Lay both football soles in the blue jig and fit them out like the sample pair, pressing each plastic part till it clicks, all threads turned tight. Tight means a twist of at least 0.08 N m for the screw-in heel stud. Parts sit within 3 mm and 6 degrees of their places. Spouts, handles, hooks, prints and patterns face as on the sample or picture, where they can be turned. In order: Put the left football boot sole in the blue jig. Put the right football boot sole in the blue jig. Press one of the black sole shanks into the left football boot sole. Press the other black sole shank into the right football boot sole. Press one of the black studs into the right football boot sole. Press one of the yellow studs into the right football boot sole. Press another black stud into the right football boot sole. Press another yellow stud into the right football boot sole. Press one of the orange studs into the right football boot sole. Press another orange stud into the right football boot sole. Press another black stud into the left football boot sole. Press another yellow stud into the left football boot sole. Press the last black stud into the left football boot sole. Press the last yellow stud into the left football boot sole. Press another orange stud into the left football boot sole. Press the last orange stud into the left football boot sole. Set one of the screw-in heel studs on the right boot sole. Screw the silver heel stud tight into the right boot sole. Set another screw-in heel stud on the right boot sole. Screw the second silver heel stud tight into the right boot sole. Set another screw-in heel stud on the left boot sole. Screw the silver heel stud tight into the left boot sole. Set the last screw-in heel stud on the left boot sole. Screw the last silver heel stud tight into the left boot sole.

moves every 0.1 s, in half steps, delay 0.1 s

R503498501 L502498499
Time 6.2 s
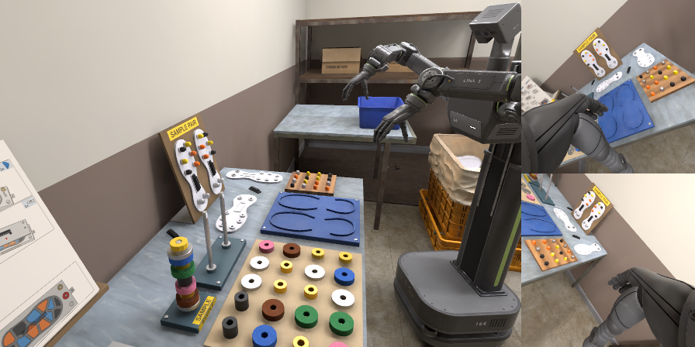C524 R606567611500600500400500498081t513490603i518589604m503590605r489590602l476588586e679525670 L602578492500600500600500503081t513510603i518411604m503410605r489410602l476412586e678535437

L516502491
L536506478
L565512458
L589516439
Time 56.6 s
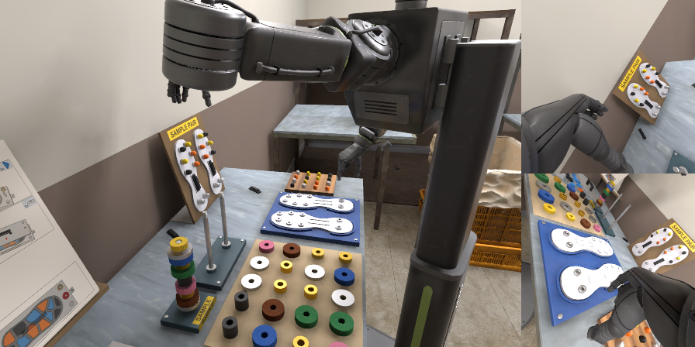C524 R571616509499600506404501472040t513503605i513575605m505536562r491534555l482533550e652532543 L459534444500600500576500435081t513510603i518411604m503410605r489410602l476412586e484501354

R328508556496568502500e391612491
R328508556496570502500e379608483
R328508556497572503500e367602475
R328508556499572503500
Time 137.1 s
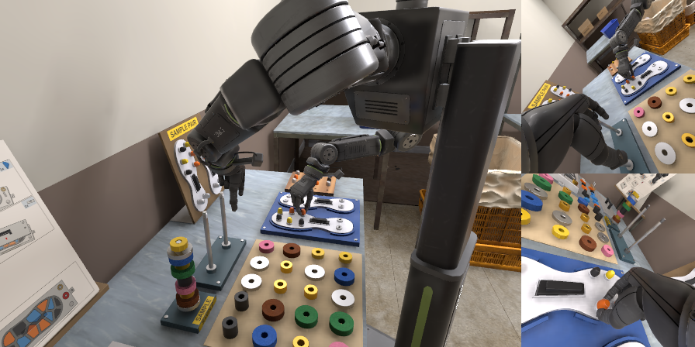C524 R530632476499600500417500444005t513527604i513550605m506538553r491536547l481535543e619579511 L485583408500600500486500401038t513495604i512427605m505464563r491467555l482467550e513503331

R504528500t504529486i506474486
Rt504532484i506472484
R505526502i506472485
hold
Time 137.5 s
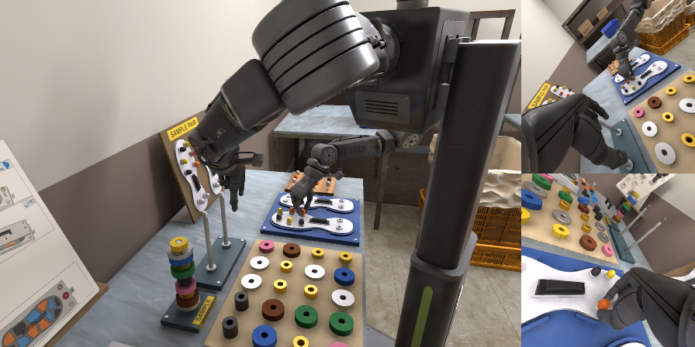C524 R530633476499600500417499444004t512527604i513549604m506538553r491536547l481535543e619580511 L485583408500600500486500401038t513495604i512427605m505464563r491467555l482467550e513503331

Rl501500499
hold
R505520502t502517494i502486494
R505508502t501500500i500499500l499500501
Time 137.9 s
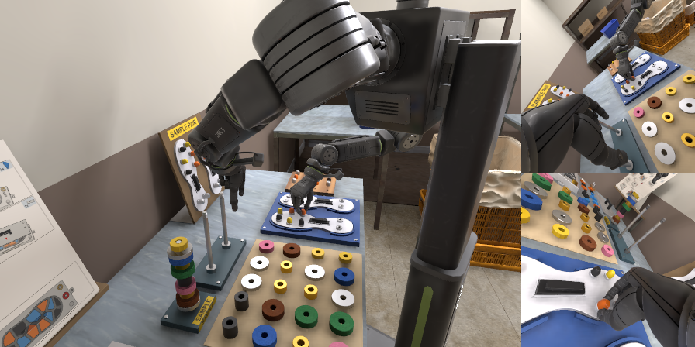C524 R530633476498600500417498444003t511527604i514547603m506538553r491536547l482535543e619580511 L485583408500600500486500401038t513495604i512427605m505464563r491467555l482467550e513503331

R505502502t500499500i500501500
R505500502t500498500i500502500
R505496502t500498500
R504492500t500498500i500503501
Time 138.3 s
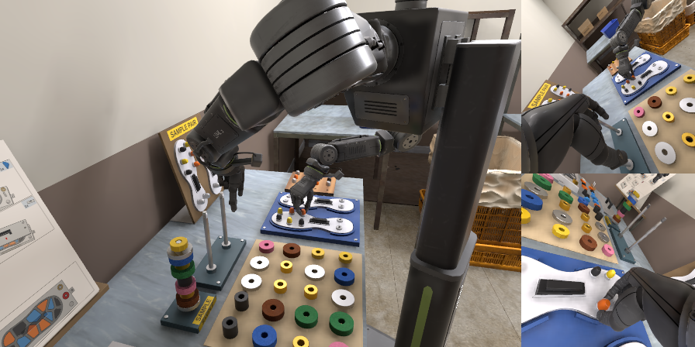C524 R530633476500600500417500444006t511525604i514548603m506538553r491536547l481535543e619580511 L484583408500600500486500401038t513495604i512427605m505464563r491467555l482467550e513503331

R503484501t501497500i500504501
R503476501t500498500
R506468508t500499500
R511462521
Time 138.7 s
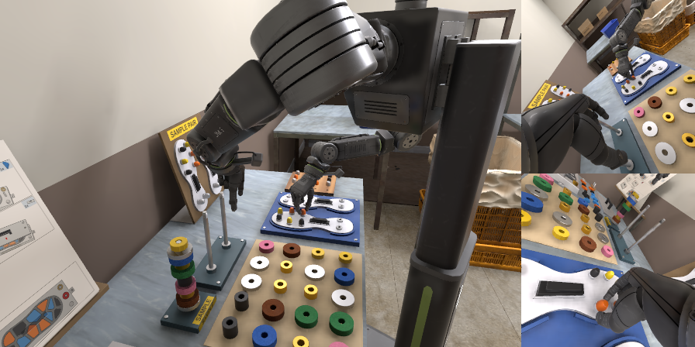C524 R531631476500600500418500443011t512522604i513553604m506538553r491536547l481535544e619579512 L485583409500600500486500401038t513495604i512427605m505464563r491467555l482467550e513503331

R525462548t500499500i499501500m500499504r500498502l501499502
R542466580t501499501i499502501m500498506r500499503e547466552
R557476610i499503501m500498506r500498505l501499504
R569486631i500503501m500500504r500500504
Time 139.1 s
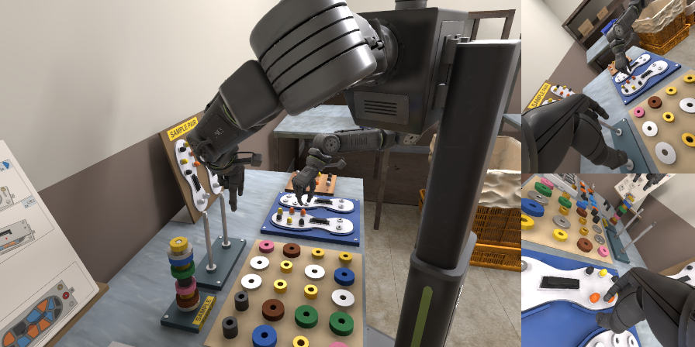C524 R534625482500600500417500444011t512522604i513554604m506537556r491535549l481534545e623576517 L485583409500600500486500401038t513495604i512427605m505464563r491467555l482467550e513503331

R575492642m500501504r500500502
R577494645r500500502l500500501
R576496648l500500501
R576496648r500500502
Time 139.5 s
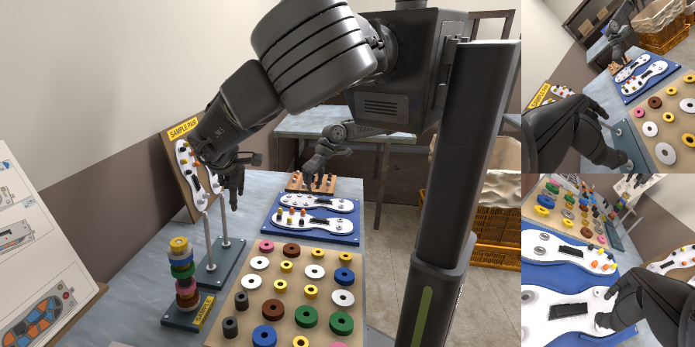C524 R545623503500600500418500443013t512521605i513557605m506537561r491535553l481534548e635565529 L485583409500600500486500401038t513495604i512427605m505464563r491467555l482467550e513503331

R576496648l501500501
R576498648r500500501
R572506639
R564518627r500499501
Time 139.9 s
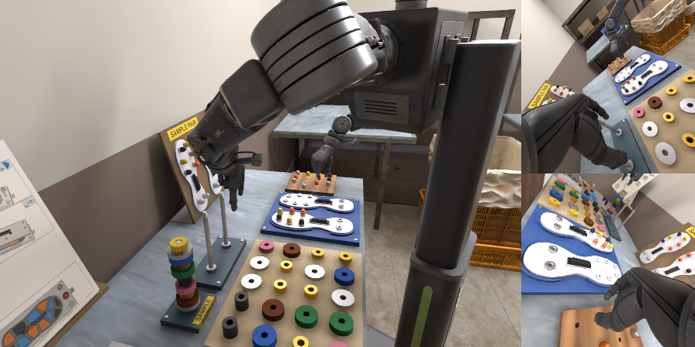C524 R557623527500600500418500443014t512521605i513557605m506537562r491535555l482534549e643552537 L485583409500600500486500401038t513495604i512427605m505464563r491467555l482467550e513503331

R552530599l500499501
R536542567
R521544537
R512536517
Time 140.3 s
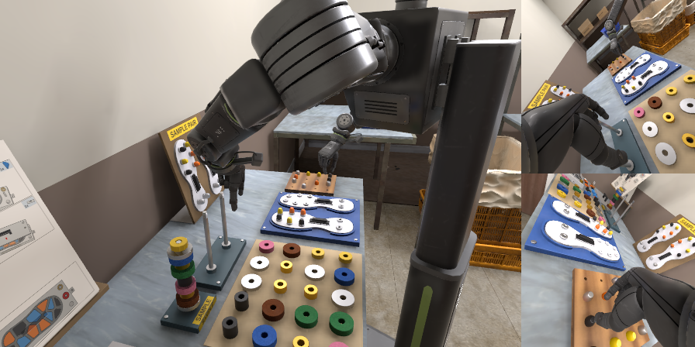C524 R565627545500600500417499444014t512521605i513557605m506537562r492534556l482533550e645549539 L485583409500600500486500401038t513495604i512427605m505464563r491467555l482467550e513503331

R504522505
hold
R502504499
hold
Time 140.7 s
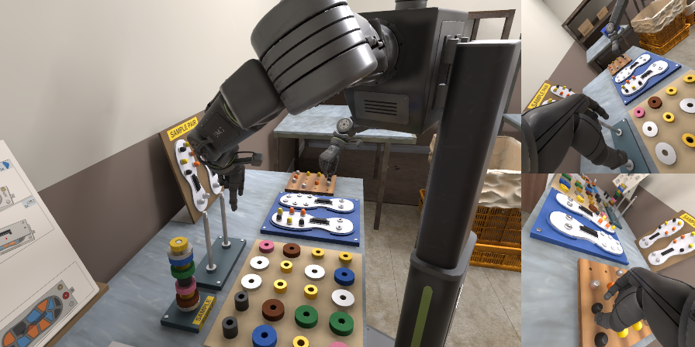C524 R567631547500600500417500444014t512521605i513557605m506537562r492534556l482533550e643551538 L485583409500600500486500401038t513495604i512427605m505464563r491467555l482467550e513503331

hold
hold
R499508498499500498500
R498518496t500501500i500499500
R498524496t500506499i500495499r500500499
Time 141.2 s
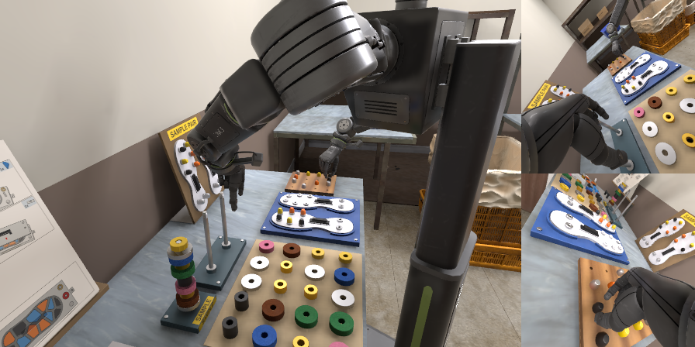C524 R567632547500600500417500444014t512521605i513557605m506537562r492534556l482533550e643551538 L485583409500600500486500401038t513495604i512427605m505464563r491467555l482467550e513503331

R499524498t500503500i500498500r500501500
R500518500t500505500i500496500r500501500
Ri500497500r500500501
Rt500504499i500496499r500499500
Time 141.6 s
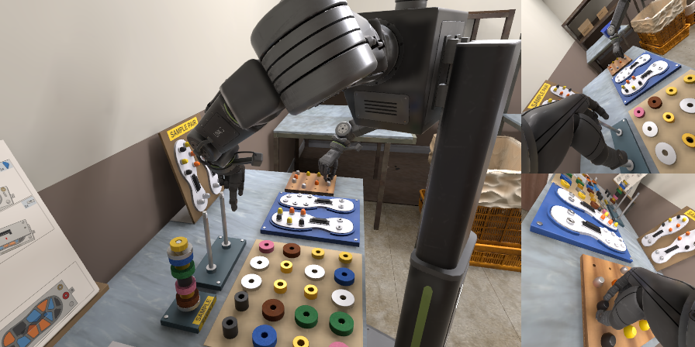C524 R566636547501600499417500444008t513525605i513554605m506537562r492534555l482533550e641554537 L485583409500600500486500401038t513495604i512427605m505464563r491467555l482467550e513503331

R502504499t501509497i501492497m500500498r500500498l500501498
Rt501513496i502487496m500500497l501500498
Rr500500497l501500498
R502498499m500500497l501500498
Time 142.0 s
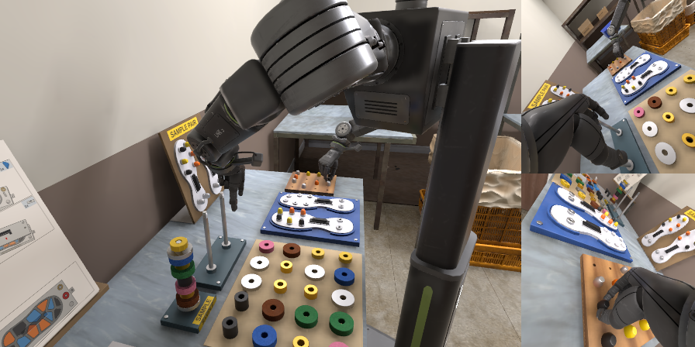C524 R566636547501600500417500444005t513527604i513552605m506537560r492534554l482533548e641554537 L485583409500600500486500401038t513495604i512427605m505464563r491467555l482467550e513503331

R502490499t501513496r500500498
R498470496m500500497r500500498l500500498
R490452491
R468438472m500500497r500500498l500500498
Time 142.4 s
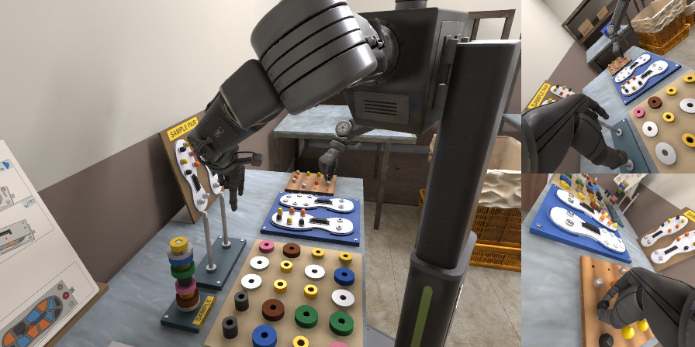C524 R566633546501600500417500444005t512527604i513552605m506537557r492534551l482533546e642553537 L485583409500600500486500401038t513495604i512427605m505464563r491467555l482467550e513503331

R444436452
R417448430t502512496m500500498r500500498l500501498
R399466413
R388480405
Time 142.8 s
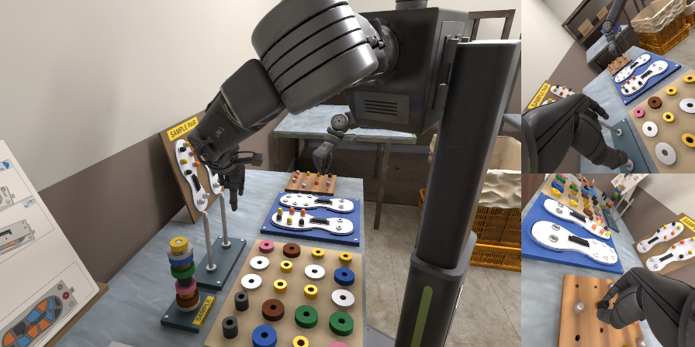C524 R557624539501600500417501444005t512527604i513552605m506537554r492534549l482534544e641551539 L485583409500600500486500401038t513495604i512427605m505464563r491467555l482467550e513503331

R384488400m499501499r500501499l500501499
R382492401
R385496402
R395504411
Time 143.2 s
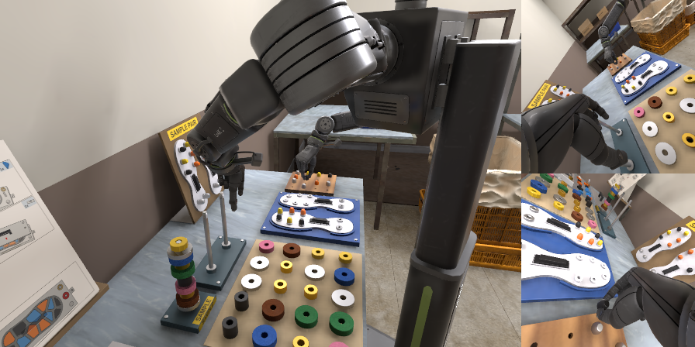C524 R538623523501600500418501443005t513527604i513552605m505538553r492534548l482535543e629560537 L485583409500600500486500401038t513495604i512427605m505464563r491467555l482467550e513503331

R409512422i502488496r500501499
R432522440
R456530458
R477530477
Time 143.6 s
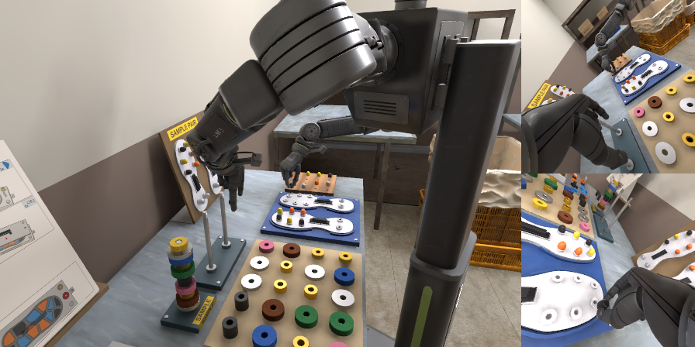C524 R524625511501600500417501444005t513527604i513552605m505538553r492535547l482535543e615568531 L485583409500600500486500401038t513495604i512427605m505464563r491467555l482467550e513503331

R491524489
hold
R502506499
hold
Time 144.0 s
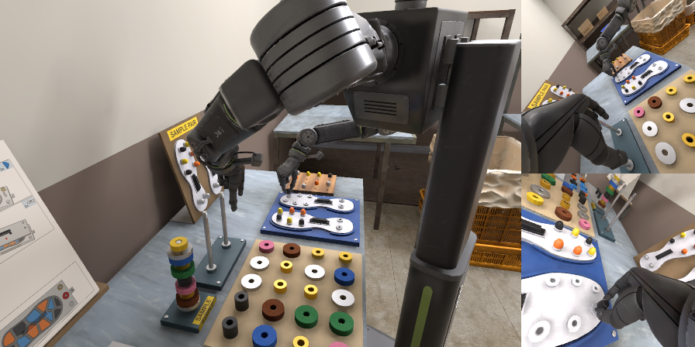C524 R521629509501600500417501443005t513527604i513552605m505538553r492535547l482535543e611570529 L485583409500600500486500401038t513495604i512427605m505464563r491467555l482467550e513503331

hold
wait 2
R505500502501500502500t501515495i502485494r499501500
R509500500t503523490i505477489
R509504500t503526488i505474487
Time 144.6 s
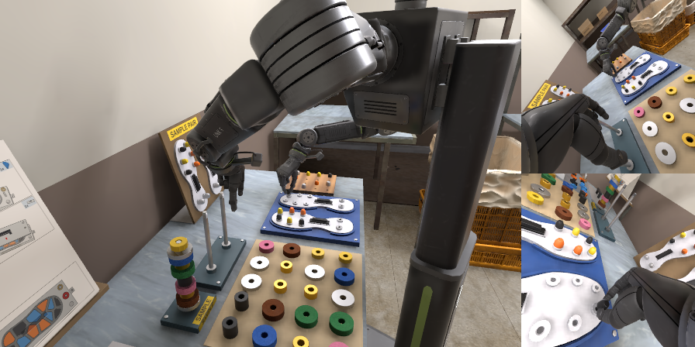C524 R521629509501600500417500444005t513528604i513552605m505538553r492536547l482535543e611570528 L485583409500600500486500401038t513495604i512427605m505464563r491467555l482467550e513503331

R506508499501500502500t503528487i505474487
R504512500t504528487i506473486
R502512499t504529486i505472485
R502514499t505530485i506471484
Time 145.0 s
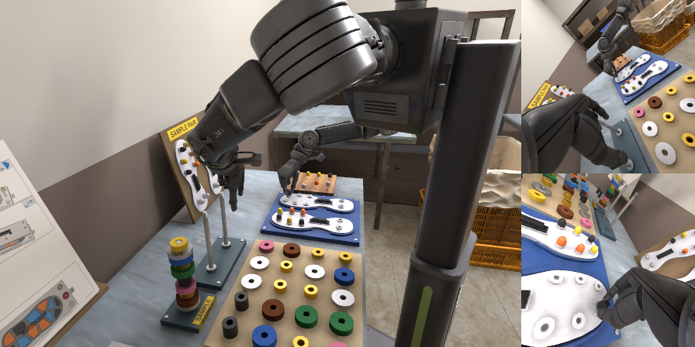C524 R522631509500600500417500444004t512528604i513551605m505538553r491536547l482535543e612571528 L485583409500600500486500401038t513495604i512427605m505464563r491467555l482467550e513503331

R503516501
R503518501r500500499
R503524501
R503526501
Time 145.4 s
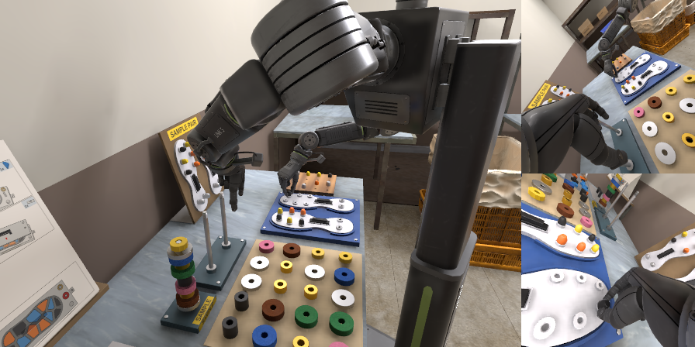C524 R522632509499600500417500444004t512528604i513551604m505538553r491536547l482535543e612571528 L485583408500600500486500401038t513495604i512427605m505464563r491467555l482467550e513503331

R503530501
hold
hold
hold
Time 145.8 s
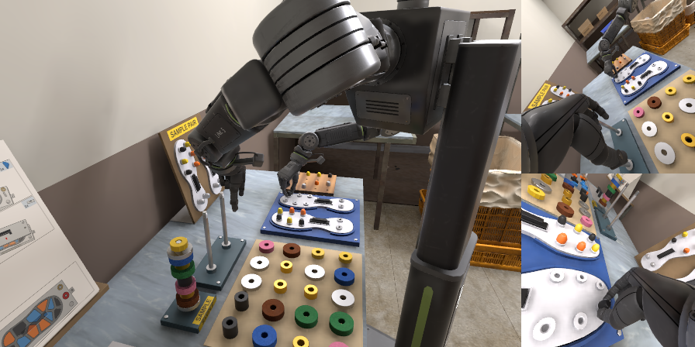C524 R522632509499600500417499444004t512527604i513550604m505538553r491536547l482535543e612571527 L485583408500600500486500401038t513495604i512427605m505464563r491467555l482467550e513503331

hold
R505514502t502517494i503485494
R505504502t500501500i500500501
R505502502t500499500i500501500
R505500502t500498500i499501500
R505492502t501498500i500501499
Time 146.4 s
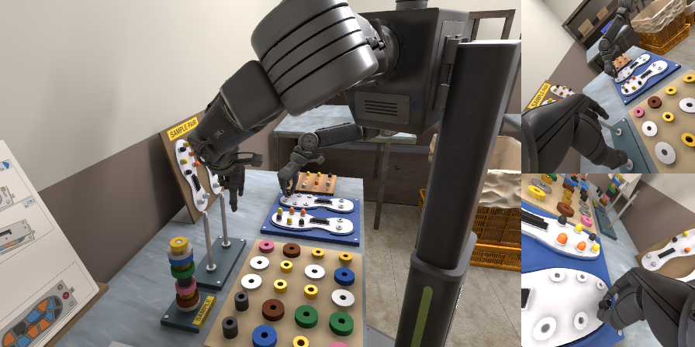C524 R522633509499600500417500444006t512526604i514552605m505538553r491536547l482535543e612571527 L485583408500600500486500401038t513495604i512427605m505464563r491467555l482467550e513503331

R504486500t501498500i500502500
R503480501t500498500
R503472503
R510464518t500497500i500501500m500499503r500499503l500500502
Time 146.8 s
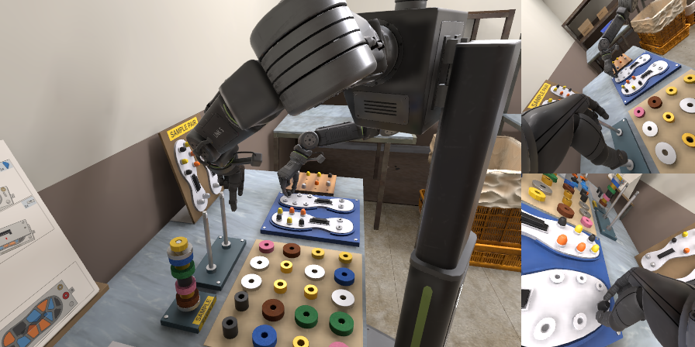C524 R522631509500600500417500444010t512524604i513554604m505538553r491536547l482535543e612571528 L485583409500600500486500401038t513495604i512427605m505464563r491467555l482467550e513503331

R519458538i499502500m500498506l500499503
R537462575i499502501m500498506r500499506l501498505
R554470607m500500505r500499504
R567480637i500501501m500501504r500500503l500500503
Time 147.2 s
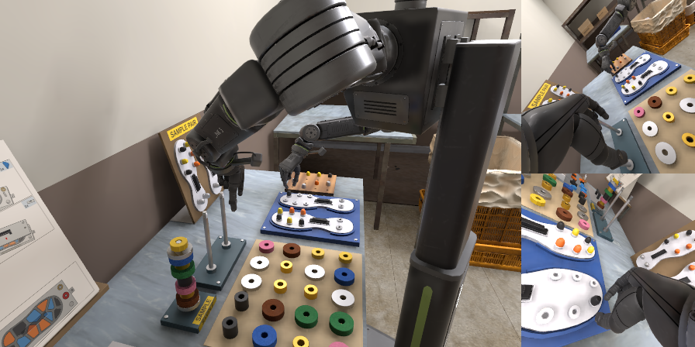C524 R524625514500600500417500444012t512521604i513556605m505536558r491535550l482534546e615568532 L485583409500600500486500401038t513495604i512427605m505464563r491467555l482467550e513503331

R573488651r500500502l500500501
R576492659l500500501
R576498659m500500501l501500501
R571508648r500500501
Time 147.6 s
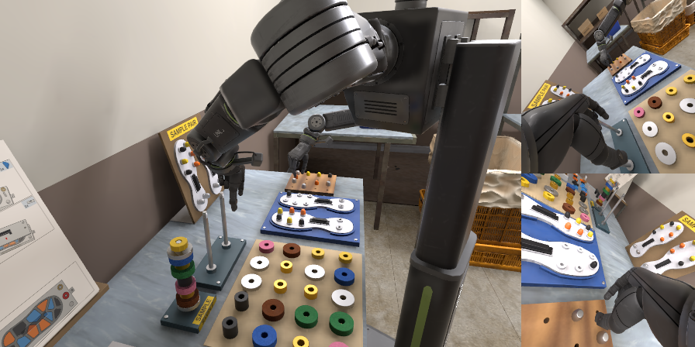C524 R535623537500600500417500444014t512521604i513558606m505537561r491534554l482533549e623560538 L485583409500600500486500401038t513495604i512427605m505464563r491467555l482467550e513503331

R564520631
R547536597l500500501
R532546562r500499501
R518542531
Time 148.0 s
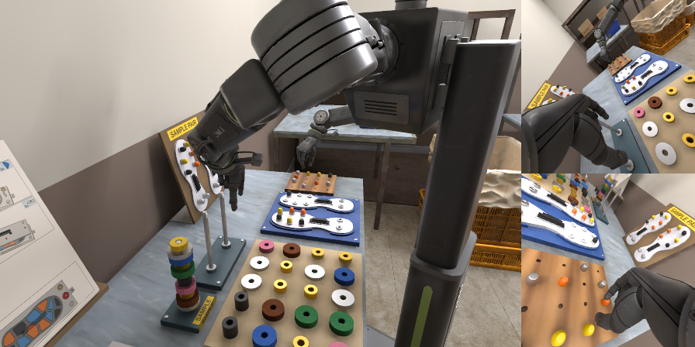C524 R545625559499600500417499444014t512521604i513558606m505537562r491534555l482533550e624557541 L485583409500600500486500401038t513495604i512427605m505464563r491467555l482467550e513503331

R507530512
R503516503
R502508499
hold
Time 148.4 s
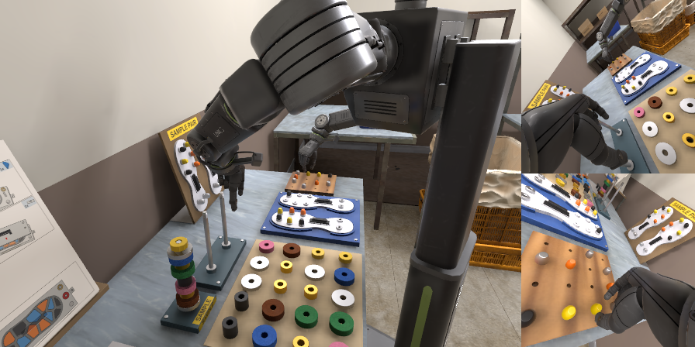C524 R547631563499600500417499444014t512521604i513558606m505537562r491534556l482533550e621559540 L485583409500600500486500401038t513495604i512427605m505464563r491467555l482467550e513503331

hold
hold
hold
R500508500
R499518498499500498500t501501501i500498500
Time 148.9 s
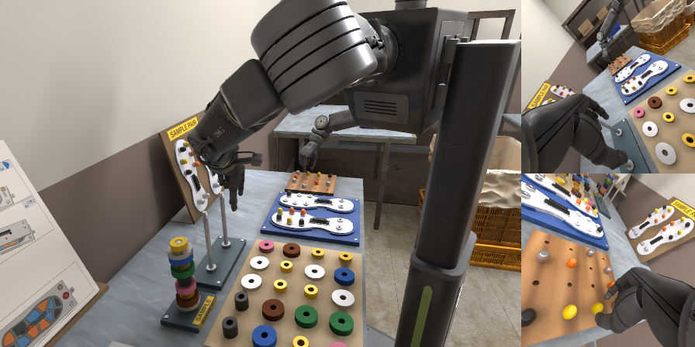C524 R547631563499600500417500444014t512521604i513558606m505537562r491534556l482533550e621559540 L485583409500600500486500401038t513495604i512427605m505464563r491467555l482467550e513503331

R499524498t501502500i500495499
R502524499t501507499i501490498m500500498r500500498l500500498
R502518499t500504500i500495500m500500501r500501500l501500500
Rt500503500m500500501r500501500
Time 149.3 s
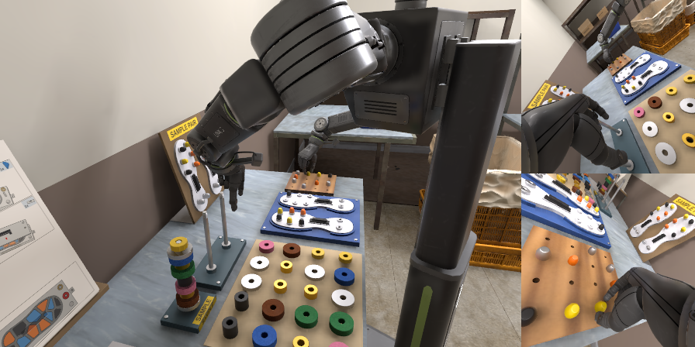C524 R547635563500600500417500444009t513523604i513553605m505537562r491534555l482533550e618560539 L485583409500600500486500401038t513495604i512427605m505464563r491467555l482467550e513503331

Rt500501500i500499500r500500501l500500501
R502504499t501506498i501494498m500500498r500500499l500500499
Rt501511497i502489496m500500497r500500497l500500498
Rt501511497i502489496
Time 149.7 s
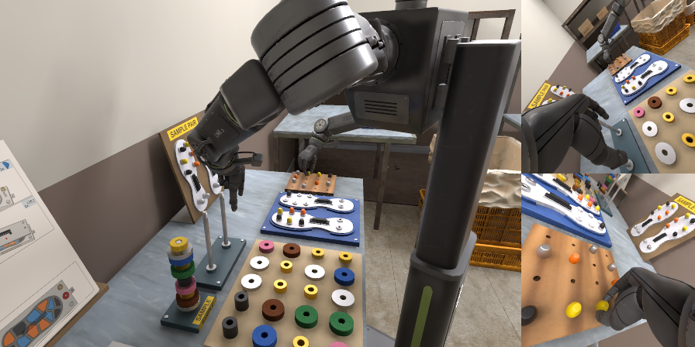C524 R547636563500600500417500444007t513525604i513551605m505537562r492534555l482533550e618561539 L485583409500600500486500401038t513495604i512427605m505464563r491467555l482467550e513503331

R503498501t501512497i502488496m500500497l501500498
R504488498r500500498l501500498
R501466493m500500497r500500498
R496446482r500500498l500500498
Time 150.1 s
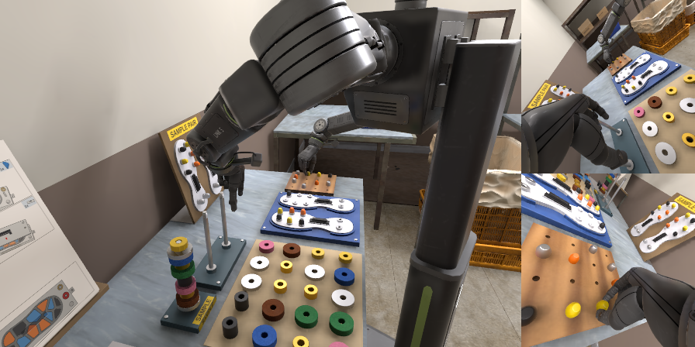C524 R547635563500600500417500444005t513526604i514550605m505537558r492534552l483533547e618561539 L485583409500600500486500401038t513495604i512427605m505464563r491467555l482467550e513503331

R487434447
R477434407m500500498r500500498l500500498
R465450371
R459470348
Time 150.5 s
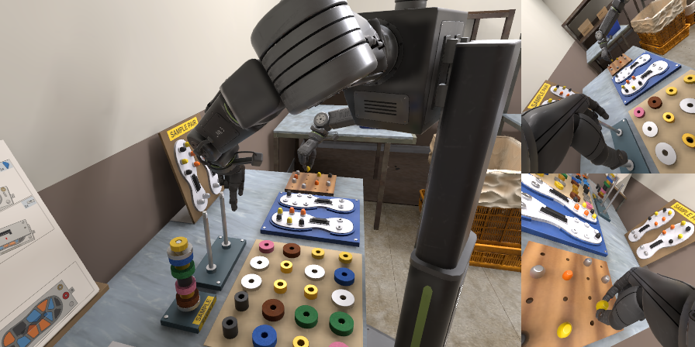C524 R546628559501600500417501444005t513526604i514550605m505537556r492534550l482533546e624558540 L485583409500600500486500401038t513495604i512427605m505464563r491467555l482467550e513503331

R454484337m500500498r500501498l500501499
R455492332
R457498342
R462506359
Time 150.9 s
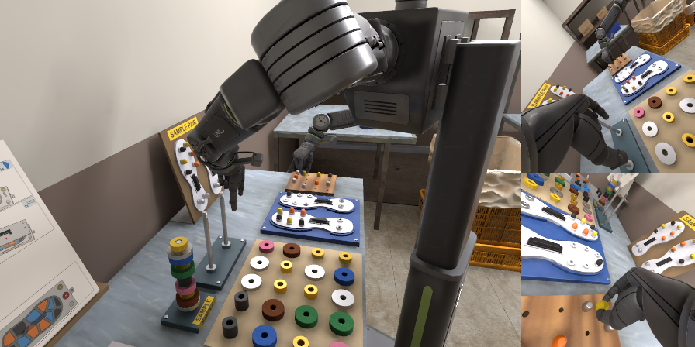C524 R538623532501600501417501444005t513526604i514550605m505537554r492535548l482534544e626561537 L485583409500600500486500401038t513495604i512427605m505464563r491467555l482467550e513503331

R472520392
R481530423
R490532456m500501499r500501499l500501499
R497526479
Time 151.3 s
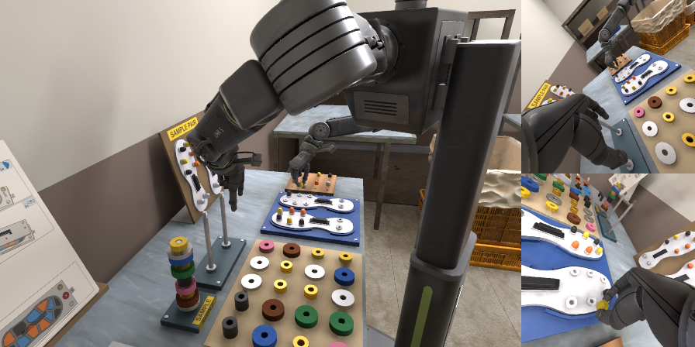C524 R533625513501600500417501444005t513526604i514550605m505537553r492535548l482534544e622567532 L485583409500600500486500401038t513495604i512427605m505464563r491467555l482467550e513503331

hold
hold
hold
hold
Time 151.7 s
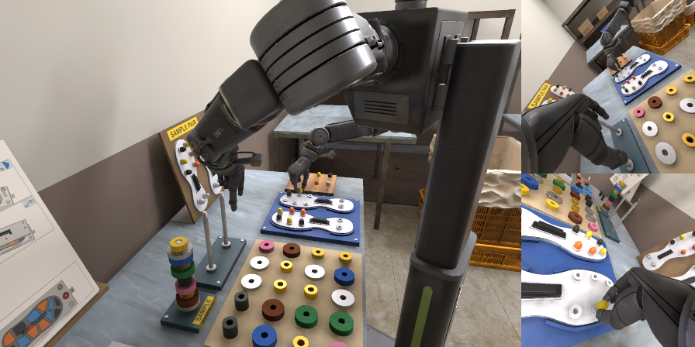C524 R532629510501600500417500444006t513526604i514550605m505538552r492536547l482535543e621568530 L485583409500600500486500401038t513495604i512427605m505464563r491467555l482467550e513503331

hold
R500502500501500502500t502519493i503481492m500500501
R500504500t503525489i504475488
R500508500t503526489
R502512499i505475487
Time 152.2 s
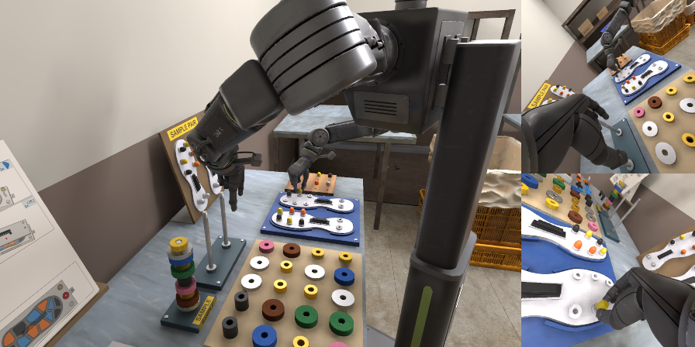C524 R532629510500600500417500444005t513527604i514550605m505538553r492536547l482535543e621569530 L485583409500600500486500401038t513495604i512427605m505464563r491467555l482467550e513503331

R502512499m500500499
R502512499t503528487i505473485
R502514499t504530486i506471484
R502516499t504531485i506471483
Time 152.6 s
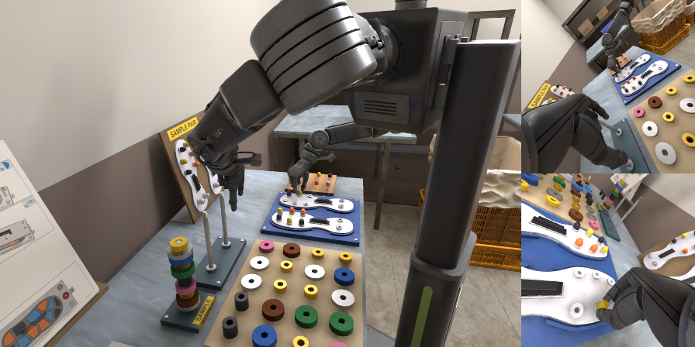C524 R531631510500600500417500444005t513527604i513550605m505538553r492536547l482535543e621569529 L485583409500600500486500401038t513495604i512427605m505464563r491467555l482467550e513503331

R502520499
R502526499r499501500
R503530501i506471484
R503532501
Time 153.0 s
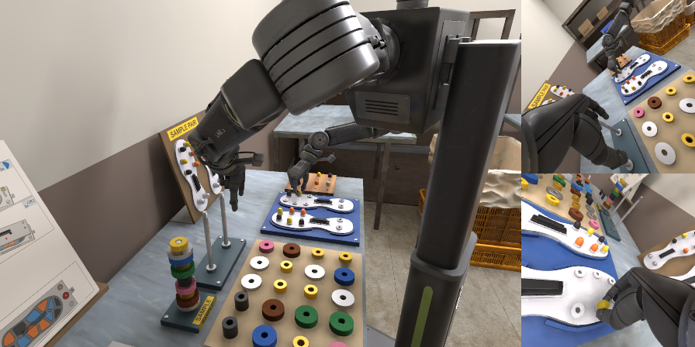C524 R531632510499600500417500444004t513526604i514549604m505538552r491536547l482535543e621569529 L485583408500600500486500401038t513495604i512427605m505464563r491467555l482467550e513503331

hold
hold
R505530502499500498500
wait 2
R505528502
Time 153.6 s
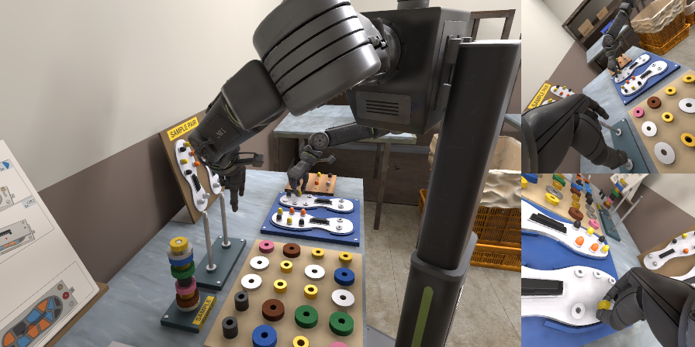C524 R531632510498600500417499444005t513526604i514548604m505538552r491536547l482535543e620570528 L485583408500600500486500401038t513495604i512427605m505464563r491467555l482467550e513503331

R505522502t502517494i503485494
R505512502t501500500i500499500
R505504502t500499500i499501500
R505500502t500498500i499501500
R505494502t501499500i500501500
